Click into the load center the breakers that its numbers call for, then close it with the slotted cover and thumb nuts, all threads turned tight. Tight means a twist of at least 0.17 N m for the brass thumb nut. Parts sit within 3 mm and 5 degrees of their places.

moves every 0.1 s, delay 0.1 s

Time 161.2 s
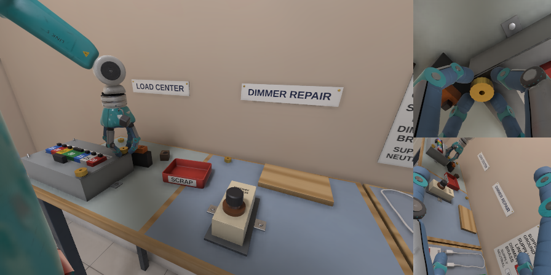C521 R602495236437507577577495564126t500427623i572500623m500572623r428500623e600518138 L441556366500600500506500400032t500523623i522500622m500477623r476500623e399456330 E548522

L500499500501441500500
L500499499500441500500
L500499499500441500500i501500500
L499499500500442500500
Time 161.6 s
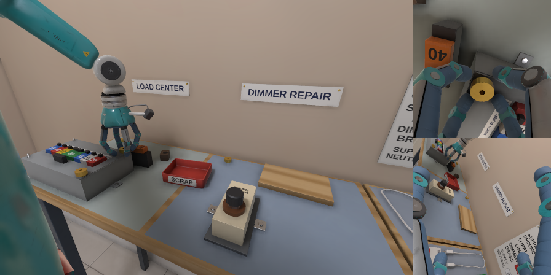C521 R602495236437507577577495564126t500427623i572500623m500572623r428500623e600518138 L441556366500600500582500442034t500524623i523500623m500476623r475500623e399455330 E548522

L499499500501441501500r501500500
L500499500501441501500
L500499499501441500500
L500499499500441500500
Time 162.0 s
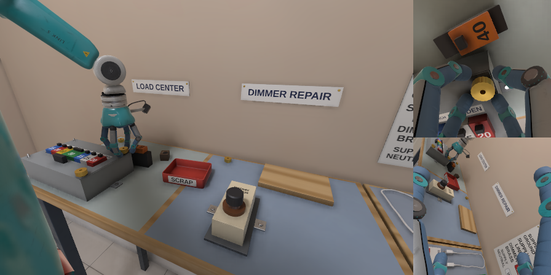C521 R602495236437507577577495564126t500427623i572500623m500572623r428500623e600518138 L441556366500600500597500526034t500524623i524500623m500476623r476500623e399456330 E548522

L499499500500440500500
L500499500501441500500
L500498500501441500500r499500500
L500498500500441500500
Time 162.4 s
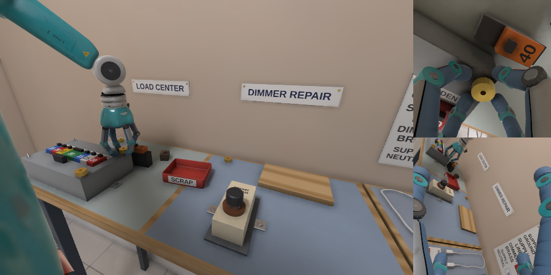C521 R602495236437507577577495564126t500427623i572500623m500572623r428500623e600518138 L441556366500600500541500591034t500524623i524500623m500476623r476500623e399455330 E548522

L499499500500441500500
L499500499500440501500
L500499499500440501500
L500499500501442500500
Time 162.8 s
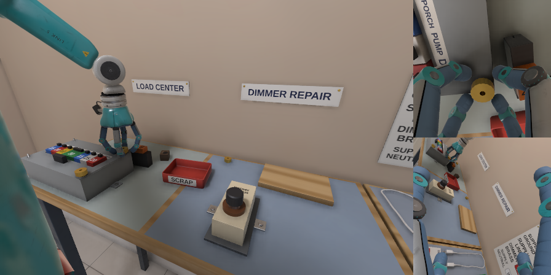C521 R602495236437507577577495564126t500427623i572500623m500572623r428500623e600518138 L441556366500600500455500589034t500524624i524500623m500476623r475500623e399456330 E548522

L499499499501441500500
L499499499500441500500
L500499500500441500500
L500499500500440500500
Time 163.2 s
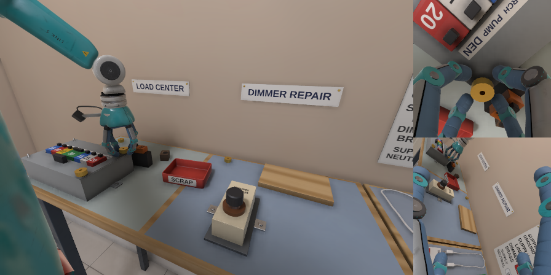C521 R602495236437507577577495564126t500427623i572500623m500572623r428500623e600518138 L441556366500600500402500522034t500524623i524500623m500476623r475500623e399456330 E548522

L500499500500445500500
L499499500500465500500
L500499500500487500500
hold
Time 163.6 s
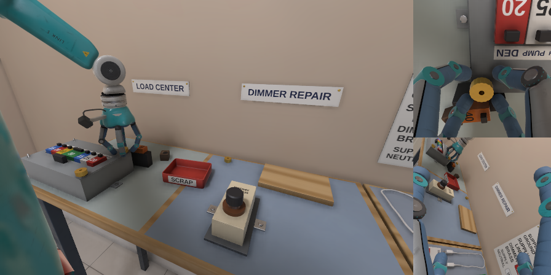C521 R602495236437507577577495564126t500427623i572500623m500572623r428500623e600518138 L441556366500600500409500459034t500524623i524500623m500476623r475500623e399456330 E548522

hold
L499499499500501500500t500495500i497500500m500504500r505500500
L499499499500502500500t500494500i496500500m500505500
L499499499500503500500t500494500r501500500
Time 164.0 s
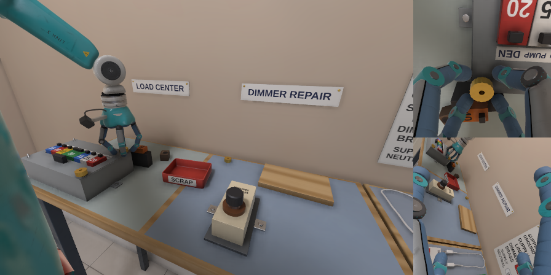C521 R602495236437507577577495564126t500427623i572500623m500572623r428500623e600518138 L441556366500600500409500459030t500521623i523500623m500478623r476500624e399456330 E548522

L500499499500505500500t500495500i496500500m500505500
L500499499500512500500i496500500m500505500r500500499
L500499500500521500500i496500500
L500499500500537500500t500497498i498500499m500503498r504500498
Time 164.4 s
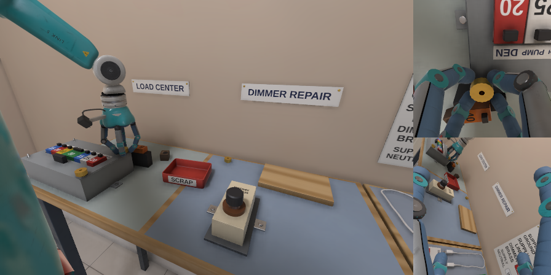C521 R602495236437507577577495564126t500427623i572500623m500572623r428500623e600518138 L441556366500600500404500473021t500517624i518500623m500482624r477500623e399456330 E548522

L499499500500551500500t500492496i493500496m500509495r511500496
L499499500500557500500t500488494i487500493m500515492r516500493
L500499500499558500500t500488494i487500494m500516492r515500494
L500498500499558500500t500490495i491500495m500514493r509500496
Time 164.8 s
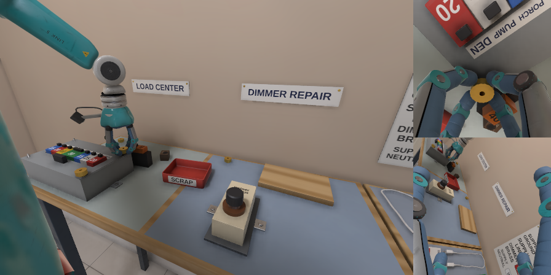C521 R602495236437507577577495564126t500427623i572500623m500572623r428500623e600518138 L441556366500600500411500545019t500515623i516500621m500483623r483500621e399456330 E548522

L500498500500558499500
L500498499500558499500i490500495m500514493
L500498499500559500500m500515493r509500496
L500498499499559500500t500489494i489500495m500516492r510500495
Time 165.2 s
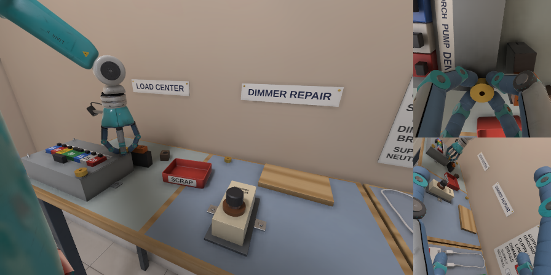C521 R602495236437507577577495564126t500427623i572500623m500572623r428500623e600518137 L441556366500600500488500599018t500515623i516500621m500483623r483500621e399456330 E548522

L500498499499559500500r511500495
L499498499500558500500
L499498499500558499500
L499498499499559500500
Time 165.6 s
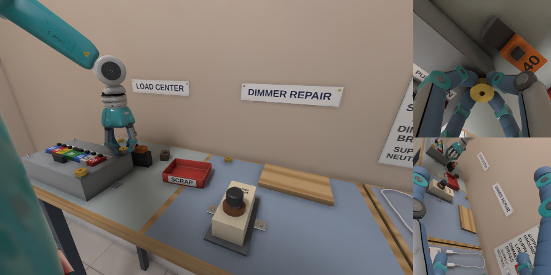C521 R602495236437507577577495564126t500427623i572500623m500572623r428500623e600518137 L441556366500600500560500580018t500515623i516500621m500484623r483500621e398456330 E548522

L499498499499559500500
L499498499500558500500
L499498499500558500500
L499498499499558500500
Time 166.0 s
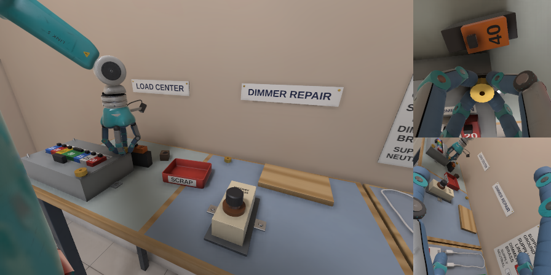C521 R602495236437507577577495564126t500427623i572500623m500572623r428500623e600518137 L441556366500600500600500505018t500515623i516500622m500484623r484500621e398456330 E548522

L498498499499559500500
L498498499500558499500
L498498499500558499500
L498498500500558500500
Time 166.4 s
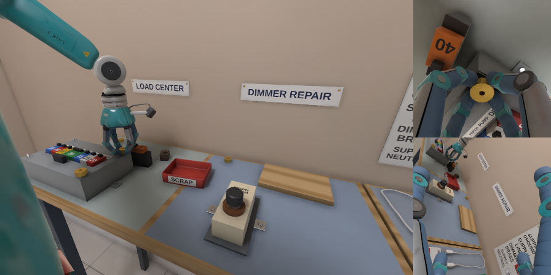C521 R602495236437507577577495564126t500427623i572500623m500572623r428500623e600518138 L441556366500600500568500426018t500515623i516500622m500484623r484500621e398456330 E548522

L499498500500558500500
L499498500500559500500
L499498500500558500500m501516492
L499498500500558500500m501516492
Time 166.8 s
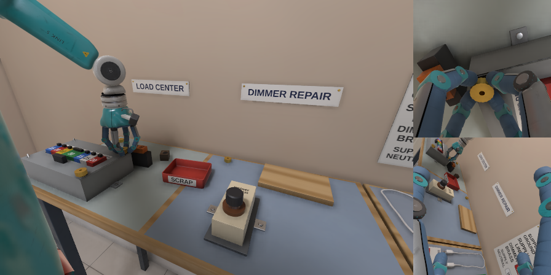C521 R602495236437507577577495564126t500427623i572500623m500572623r428500623e600518138 L441556366500600500487500401018t500515623i516500622m500484623r484500621e398456330 E548522

L499498500500555500500m501516492
L499498500500535500500m501516492
Lm502516491
Lm502516491
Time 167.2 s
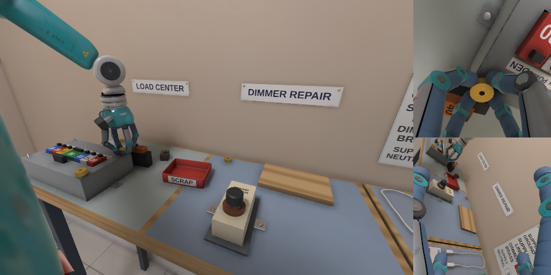C521 R602495236437507577577495564126t500427623i572500623m500572623r428500623e600518138 L441556366500600500431500427018t500515623i516500622m500483623r484500621e398456330 E548522

Lm502516491
Lt500492496i492500496m501513494r508500496
Lt500497499i497500499m500504498r503500499
L499498500500498500500t500501500i501500500m500499500r499500500
L499498500500492500500t500502500i502500500m500498500r498500500
L499498500500484500500t500503500i503500500m500497500r497500500
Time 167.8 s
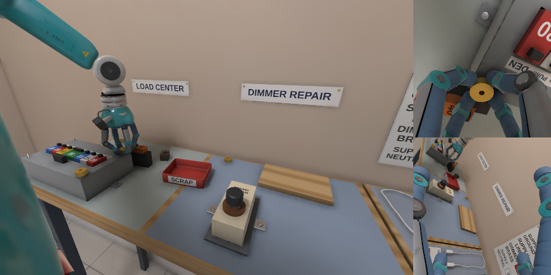C521 R602495236437507577577495564126t500427623i572500623m500572623r428500623e600518138 L441556366500600500433500426021t500516623i517500622m500482623r483500622e398456330 E548522

L500499500500467500500t500504500i504500500m500496500r496500500
L500499499500450500500t500506500i506500500m500495500r495500501
L500499499500443500500i504500501
L500499499500441500500r497500501
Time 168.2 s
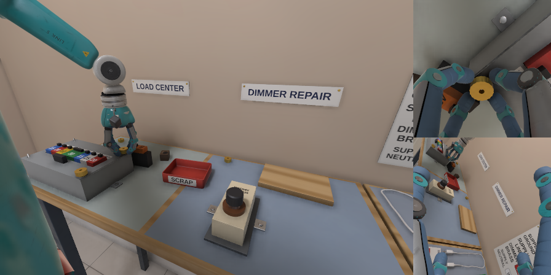C521 R602495236437507577577495564126t500427623i572500623m500572623r428500623e600518138 L441556366500600500484500401031t500522623i522500622m500478623r478500622e398456330 E548522

L500499500500441500500r498500501
L500499500501440501500t500501500
L500499500501440501500
L500499499500441500500
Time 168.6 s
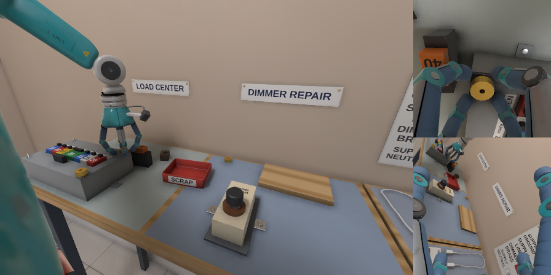C521 R602495236437507577577495564126t500427623i572500623m500572623r428500623e600518138 L441556366500600500574500433034t500524623i524500623m500476623r476500623e398456330 E548522

L499499499500441500500
L499499500501441500500
L499499500501441500500
L500499499500441500500
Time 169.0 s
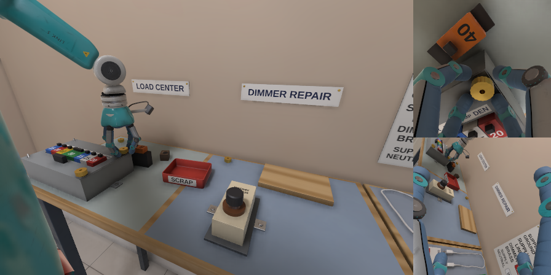C521 R602495236437507577577495564126t500427623i572500623m500572623r428500623e600518138 L441556366500600500600500504035t500524623i524500623m500476623r476500623e398456330 E548522

L500498499500441500500
L500499500501441501500
L499499500501441501500
L500499500500441500500
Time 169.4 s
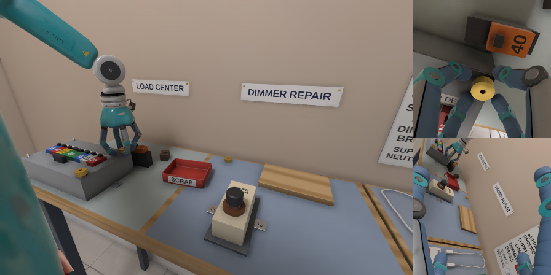C521 R602495236437507577577495564126t500427623i572500623m500572623r428500623e600518138 L441556366500600500560500580035t500524623i524500623m500476623r476500623e398456330 E548522

L500499500500440500500
L500499499501441500500
L499499499501441500500
L499499499500441500500
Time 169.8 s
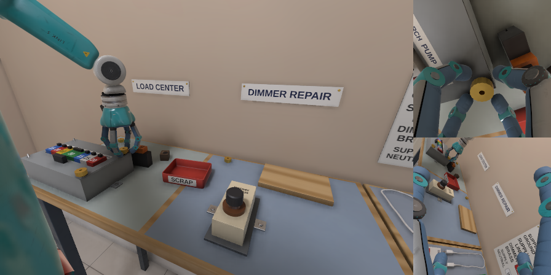C521 R602495236437507577577495564126t500427623i572500623m500572623r428500623e600518138 L441556366500600500475500597035t500524623i524500623m500476623r476500623e398456330 E548522

L500499500500441500500
L500499500500441500500
L500499500500441501500
L500499500500441501500i501500500
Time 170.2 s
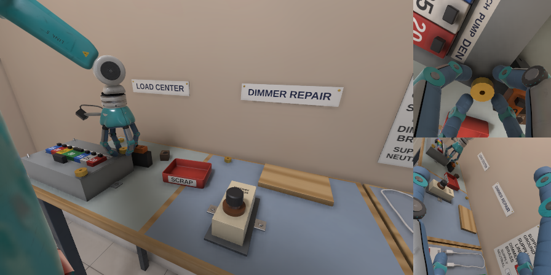C521 R602495236437507577577495564126t500427623i572500623m500572623r428500623e600518138 L441556366500600500409500542035t500524623i524500623m500476623r476500623e398456330 E548522

L500499500501441500500
L499499499501445500500
L499498499500465500500
L500498500500488500500
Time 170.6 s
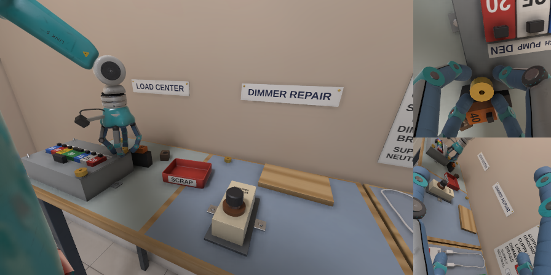C521 R602495236437507577577495564126t500427623i572500623m500572623r428500623e600518138 L441556366500600500407500463035t500524623i524500623m500476623r476500623e398456330 E548522

L500499500
hold
Lt500496500i496500500m500504500r504500500
L499499500500501500500t500495500i495500500m500505500
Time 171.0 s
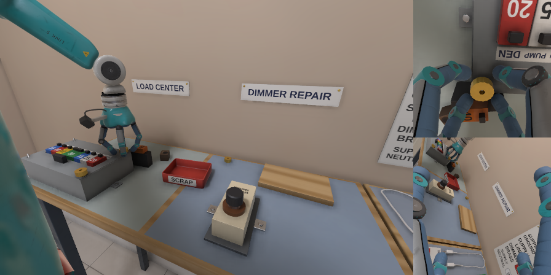C521 R602495236437507577577495564126t500427623i572500623m500572623r428500623e600518138 L441556366500600500409500459033t500523623i524500623m500477623r477500623e398456330 E548522

L499499500500502500500t500495500i495500500r505500500
L500499500500503500500t500495500i495500500m500505500r505500500
L500499499500505500500t500496500i495500500m500505500r505500500
L500499499500512500500t500498499i497500499m500503499r502500499
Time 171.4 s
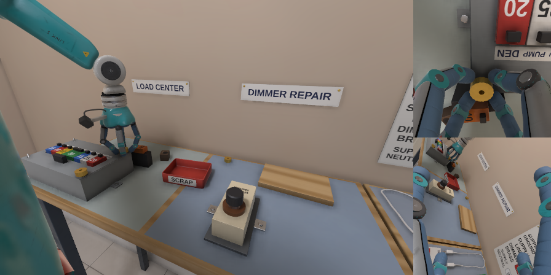C521 R602495236437507577577495564126t500427623i572500623m500572623r428500623e600518138 L441556366500600500407500463022t500517623i518500623m500482623r482500623e398456330 E548522

L499499500500521500500t500495497i492500496m500508496r507500496
L499499500500537500500t500491495i487500493m500514492r513500493
L499498500500551500500t500489495i485500493m500517492r515500493
L499498500499557500500t500494497i491500496m500511495r510500496
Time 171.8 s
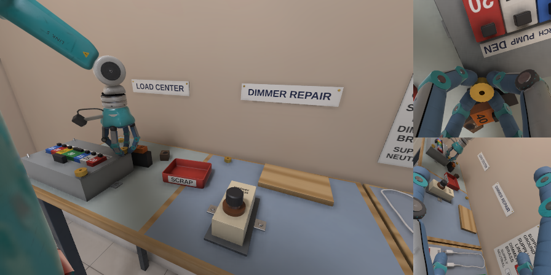C521 R602495236437507577577495564126t500427623i572500623m500572623r428500623e600518137 L441556366500600500403500525018t500515622i516500622m500484622r484500622e398456330 E548522

L499498500499558500500r509500496
L500498499500558499500
L499498499500558499500
L499498499500558500500
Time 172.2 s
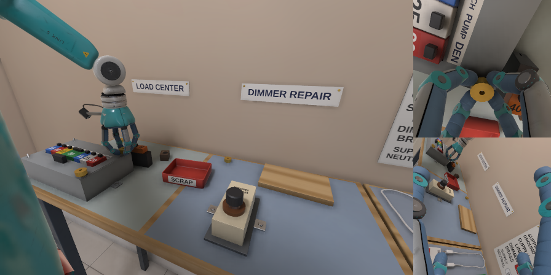C521 R602495236437507577577495564126t500427623i572500623m500572623r428500623e600518137 L441556366500600500448500585019t500516622i516500622m500484622r484500622e398456330 E548522

L499498499500558500500
L499498499499558500500t500492497i489500495m500513494r512500495
L499498499499558500500t500491496i487500494m500514493r514500494
L499498499500558500500t500490495i486500493m500515492r515500493
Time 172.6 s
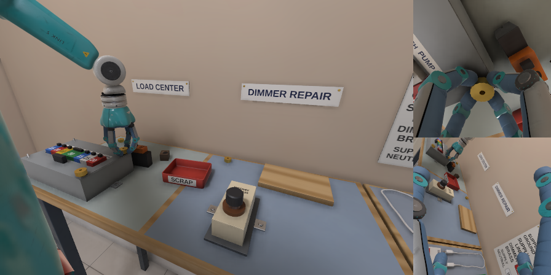C521 R602495236437507577577495564126t500427623i572500623m500572623r428500623e600518137 L441556366500600500532500595019t500516622i516500622m500484622r484500622e398456330 E548522

L499498499500558500500
L499498499500558500500
L499498499499559500500
L499498499499558500500
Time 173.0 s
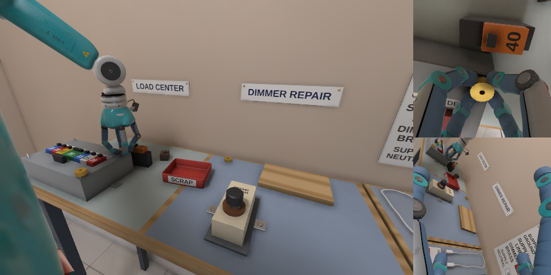C521 R602495236437507577577495564126t500427623i572500623m500572623r428500623e600518137 L441556366500600500593500536018t500516622i516500622m500484622r484500622e398456330 E548522

L499498499499558499500
L499498499500559499500
L499498499500558500500
L499498499500558500500
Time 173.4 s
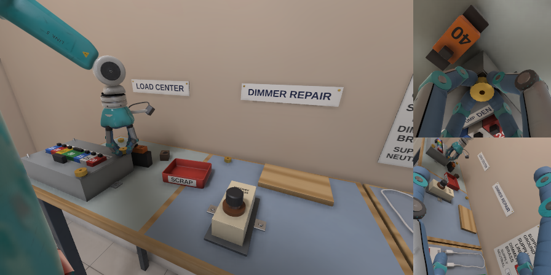C521 R602495236437507577577495564126t500427623i572500623m500572623r428500623e600518137 L441556366500600500588500452018t500516622i516500622m500484622r484500622e398456330 E548522

L499498500499558500500
L499498500499558500500t500492496i489500494m499512494r511500494
L499498499500558500500t500493497i490500495m499510495r510500495
L499498499500558499500t500492496i489500494m499512494r511500494
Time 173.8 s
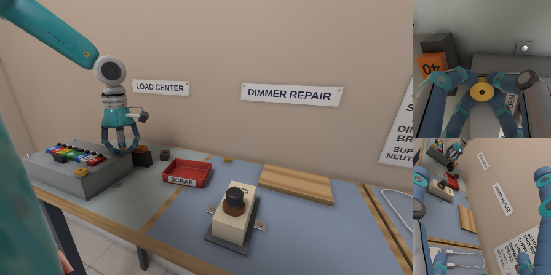C521 R602495236437507577577495564126t500427623i572500623m500572623r428500623e600518137 L441556366500600500520500402019t500516622i516500622m500484622r484500622e398456330 E548522

L499498500499558500500t500493497i490500495m499511495r510500495
L499498500500559500500t500494497m499510495r509501495
L499498500500554500500t500493497m499511495
L499498499500534500500t500492496i488501494m499512494r511501494
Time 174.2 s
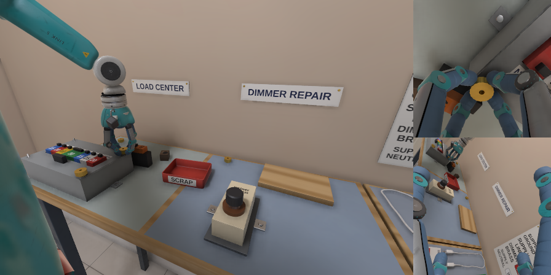C521 R602495236437507577577495564126t500427623i572500623m500572623r428500623e600518138 L441556366500600500439500420019t500516622i516500622m500484622r484500622e398456330 E548522

L499498500500512500500t500491496i486501494m499514493r513501494
Lt500490495i486501493m499515492r514501493
L499498499500500500500
Lt500493496i489500494m500512494r510500495
Lt500498499i496500498m500504498r504500498
L500498500500498500500t500501500i501500500m500499500r499500500
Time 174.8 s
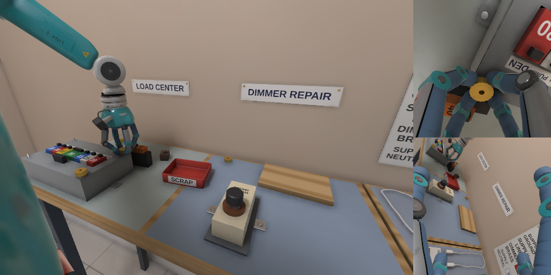C521 R602495236437507577577495564126t500427623i572500623m500572623r428500623e600518137 L441556366500600500431500427019t500516622i516500622m500484622r484500622e398456329 E548522

L499498500500492500500t500502500i502500500m500498500r498500500
L499498500500484500500t500503500i503500500m500497500r497500500
L500498499500466500500t500504500i504500500m500496500r496500500
L500499499500450500500t500505500i505500500m500495500r495500500
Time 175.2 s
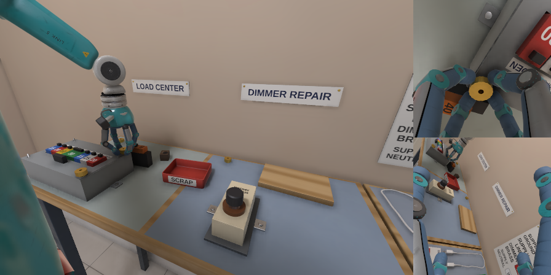C521 R602495236437507577577495564126t500427623i572500623m500572623r428500623e600518138 L441556366500600500446500416024t500518622i519500623m500481623r482500622e398456330 E548522

L500499500500443500500t500504500r495500500
L500499500501441500500t500503501r497500501
L500499499501441500500r498500501
L499499499500441500500
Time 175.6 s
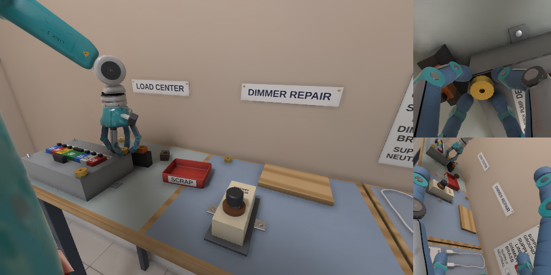C521 R602495236437507577577495564126t500427623i572500623m500572623r428500623e600518138 L441556366500600500528500404034t500523623i524500623m500477623r477500623e398456330 E548522

L499499500500441500500
L500499500500441501500
L500499500501441501500
L500498500501441500500
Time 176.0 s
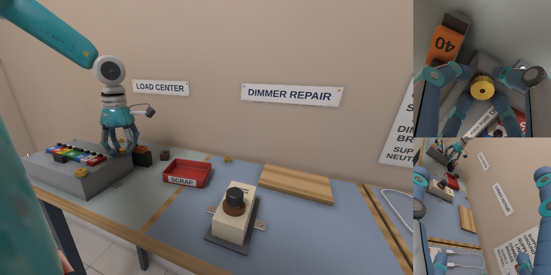C521 R602495236437507577577495564126t500427623i572500623m500572623r428500623e600518138 L441556366500600500592500461034t500524623i524500623m500476623r476500623e398457330 E548522

L500498499501441500500
L499499499500441500500
L499499500500441500500
L500499500501441500500
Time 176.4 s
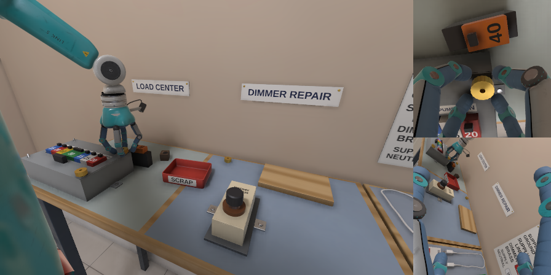C521 R602495236437507577577495564126t500427623i572500623m500572623r428500623e600518138 L441556366500600500588500547034t500524623i524500623m500476623r476500623e398456330 E548522

L500499500501441501500
L500499499500440500500
L500499500500440500500
L499499500500441500500
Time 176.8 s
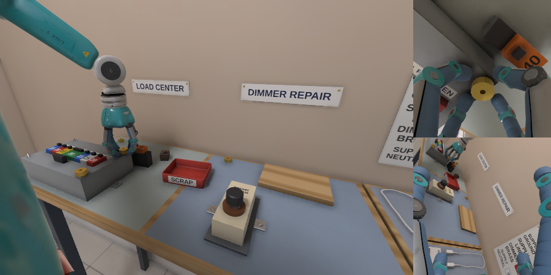C521 R602495236437507577577495564126t500427623i572500623m500572623r428500623e600518138 L441556366500600500519500598034t500524623i524500623m500476623r476500623e398456330 E548522

L499499500501441501500
L499499499501442501500
L500499499500441500500
L500499499500441500500
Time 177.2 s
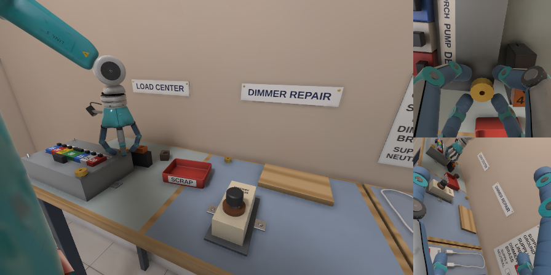C521 R602495236437507577577495564126t500427623i572500623m500572623r428500623e600518138 L441556366500600500436500577034t500524623i524500623m500476623r476500623e398456330 E548522

L500499500500441500500
L500499500500441500500
L499499500501441500500
L499499499501445500500
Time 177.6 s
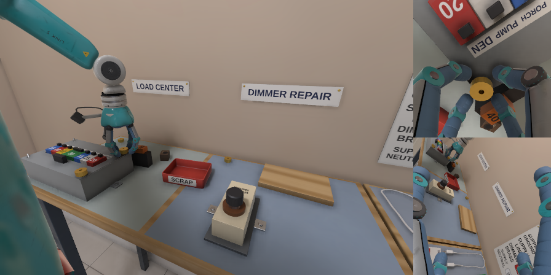C521 R602495236437507577577495564126t500427623i572500623m500572623r428500623e600518138 L441556366500600500400500499034t500524623i524500623m500476623r476500623e398456330 E548522

L500499499500465500500
hold
L500499500500498500500
hold
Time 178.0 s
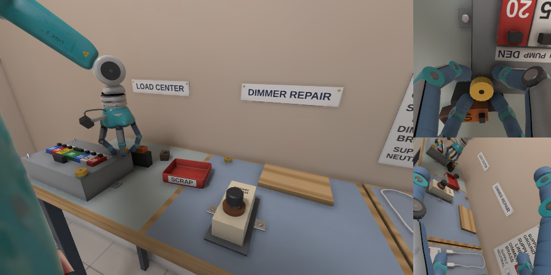C521 R602495236437507577577495564126t500427623i572500623m500572623r428500623e600518138 L441556366500600500409500459034t500524623i524500623m500476623r476500623e398456330 E548522

Lr499500500
Lt500495500i497500500m500503500r504500500
L499499500500501500500t500494500i496500500m500504500r505500500
L499499500500502500500
L499499500500503500500t500495500i496500500m500504500r505500500
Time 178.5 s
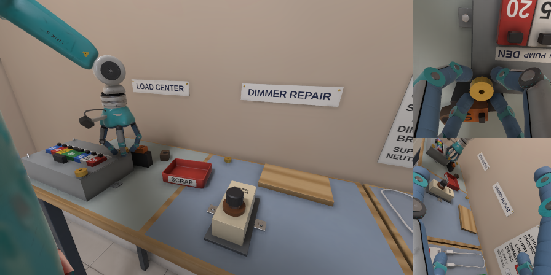C521 R602495236437507577577495564126t500427623i572500623m500572623r428500623e600518138 L441556366500600500409500459027t500519623i521500623m500479623r479500623e398456330 E548522

L500499499500505500500i496500500m500504500r505500500
L500499499500512500500i496500500m500504500
L500499500500521500500t500497499i498500499m500502499r503500499
L500499500499537500500t500493496i493500496m500508496r508500495
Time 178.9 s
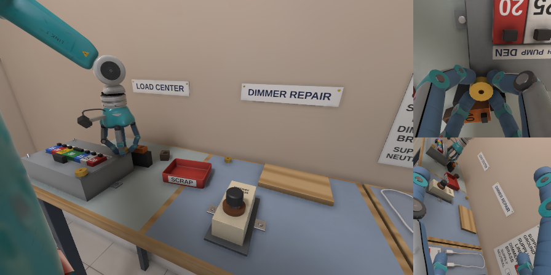C521 R602495236437507577577495564126t500427623i572500623m500572623r428500623e600518138 L441556366500600500404500472021t500516624i518500623m500482623r483500624e398456330 E548522

L500499500499552500500t500492496i492500496m500509496r510500495
L500499499500558499500t500491495i489500495m500512494r512500494
L500498499500559499500t500490495i487500494m500515493r514500493
L500498499499559500500t500493496i492500496m500510495r510500495
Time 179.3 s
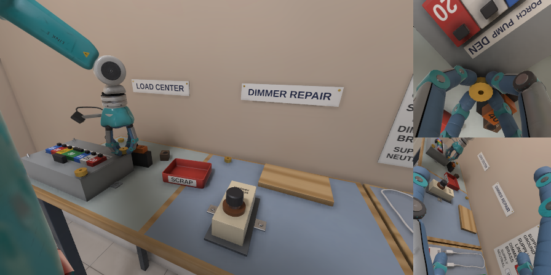C521 R602495236437507577577495564126t500427623i572500623m500572623r428500623e600518138 L441556366500600500412500547019t500515623i516500622m500483622r484500622e398456329 E548522

L500498499499560500500t500492496i491500496m500511495r512500495
L500498499500560500500t500491496i489500495m500513494r513500494
L499498499500560499500t500489495i487500494m500514493r515500493
L499498499500559499500
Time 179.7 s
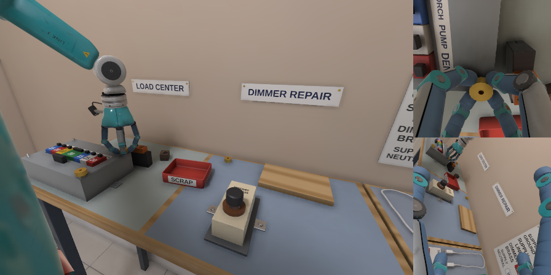C521 R602495236437507577577495564126t500427623i572500623m500572623r428500623e600518137 L441556366500600500481500598018t500515623i516500622m500483622r484500623e398457329 E548522

L499498499500560500500r515500492
L499498499500559500500
L498498499499559500500
L498498499499560500500
